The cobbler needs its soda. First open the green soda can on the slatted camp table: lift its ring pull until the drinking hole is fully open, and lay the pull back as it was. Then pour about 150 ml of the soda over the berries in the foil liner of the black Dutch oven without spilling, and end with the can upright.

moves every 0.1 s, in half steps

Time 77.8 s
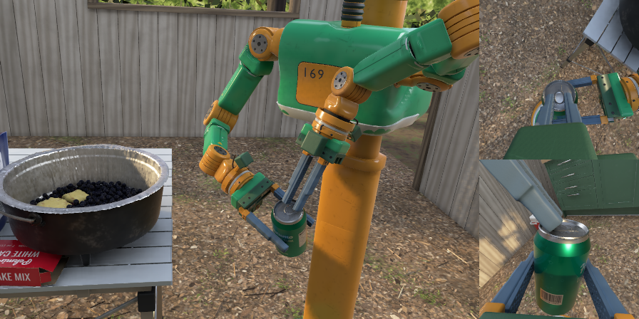C521 R539609425571539441430543443065e499577511 L534592423466594491430481568015e583508398

hold
hold
hold
L502504505
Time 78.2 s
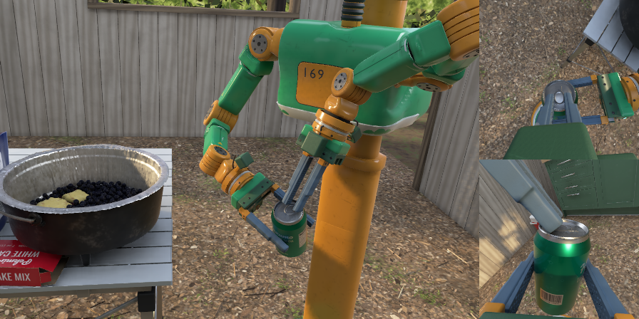C521 R539609425571539441430543443065e499577511 L534593424465593491430481568015e583508398

L504508506
hold
hold
R501494498
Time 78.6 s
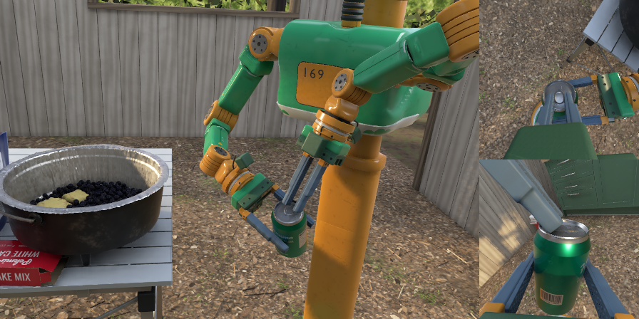C521 R539609426571539441430543443065e499577511 L534593424465593491430481569015e582509398

hold
L502506505501500498485
hold
hold
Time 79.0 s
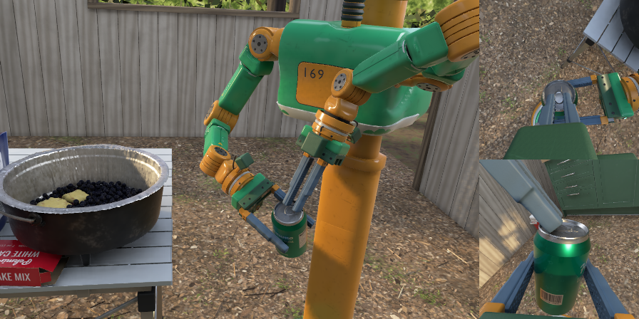C521 R539609426571539441430543443065e499577511 L534593424465593491430481568012e582509398

hold
hold
hold
L501500503
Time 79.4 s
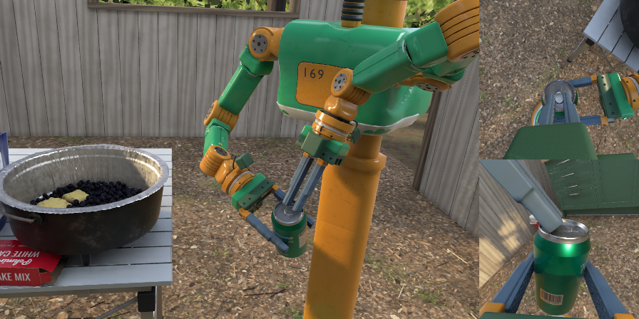C521 R539609426571539441430543443065e499577511 L534593424465593490430481568012e582508398

L500496500
R499496497497500503500 L500496500
R497500497491498507500 L500498500
R497502497490498509500
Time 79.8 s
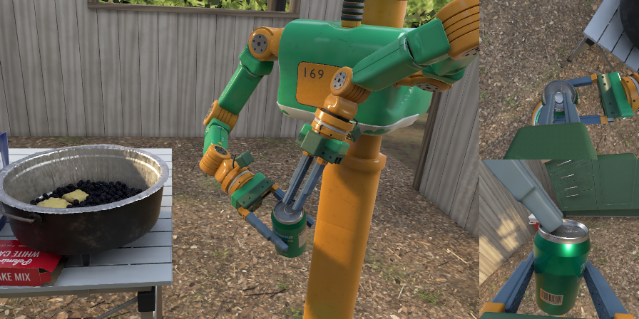C521 R539609425571539440429540442065e499577511 L534592423466594491430481568012e583508398

R496504499490498509500
R496502499489498511500 L502498501
R496502499490496509500
R498502499493498506500
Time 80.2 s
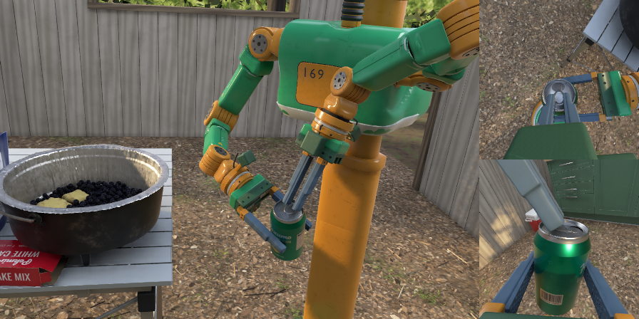C521 R538609424569539439428531438065e499577511 L534592424466594491430481568012e583508398

L500498500
hold
L502496501499500502500
hold
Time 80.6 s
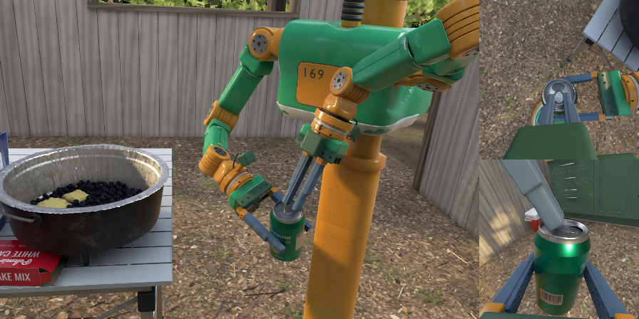C521 R537609424569539439428530438065e499577511 L534592423466594491430481568012e583508398

L502498501
hold
R500500500496498505500
R497502497493496508500 L502496501
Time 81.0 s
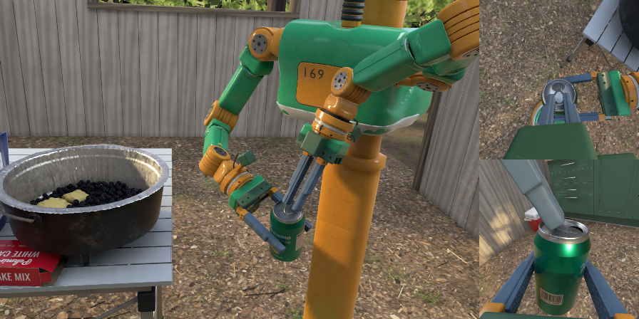C521 R537610424569539439428528437065e499577511 L534592423466594491430480568012e583508398

R497502497489496511500
R496502499489498511500 L500496500
R498502499
hold
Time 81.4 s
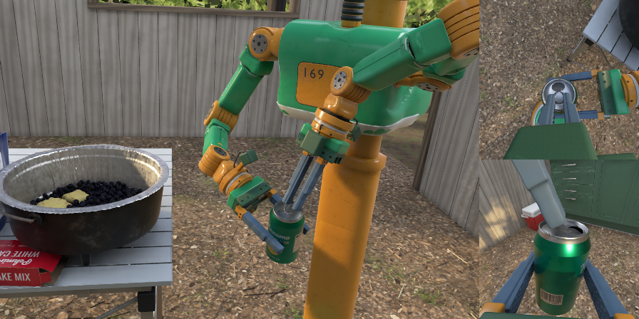C521 R536610423567540437427520435065e499577511 L534592423466594492430481569012e583508398

hold
R500502500496498505500
R498502499490496509500
R497502497489496511500 L502494501
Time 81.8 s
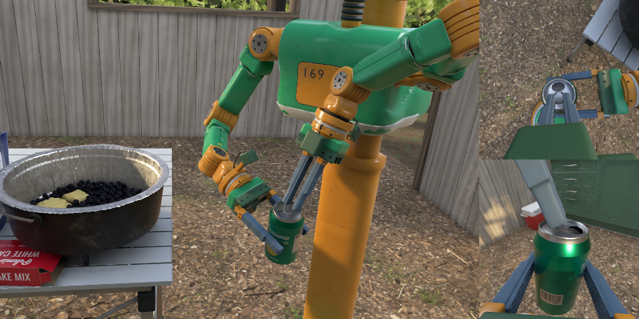C521 R536610422567540437427516433065e499577510 L534592423466594491430481568012e583508398

R497502497489496511500
R497502497489498511500 L501494498
R497500497488498510500
R497498497491498507500
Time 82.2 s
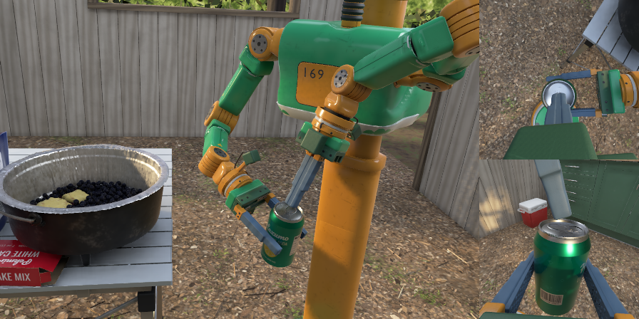C521 R535610421565540435428505431065e499577511 L534591423465593491430480569000e584507398

hold
R500498500
hold
L502498501500498500513
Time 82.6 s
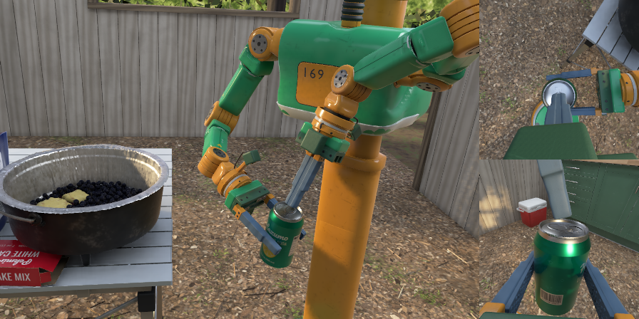C521 R535610421565539435428503430065e499577510 L534591423465593491430480569000e584507398

L503490499503490499500
L501486496508482497515
L500492496510474495500
L499500497511468493506
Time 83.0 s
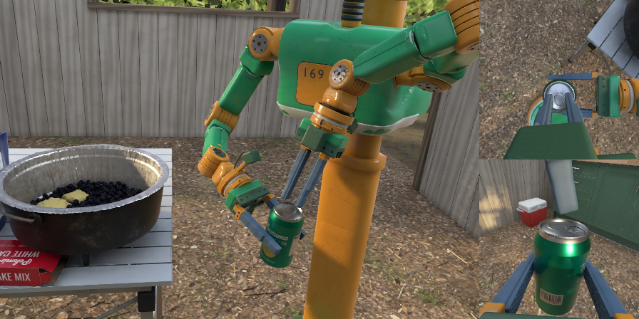C521 R535610421565539435428503431065e499577510 L534589422468594492422479559019e584506399

L499502497513466494500
L499500497513466494506
L499500497514466492500
L499502497514466492506
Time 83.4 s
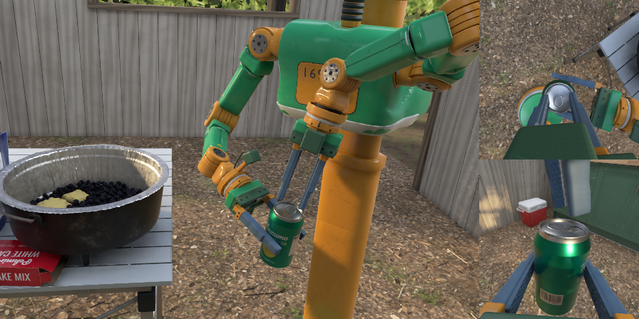C521 R535610421565539435428503431065e499577510 L533590421475597494409479536031e583507399

L499502497513464494500
L499502497511464493506
L499500497511466493500e492500503
L498500499513466494506
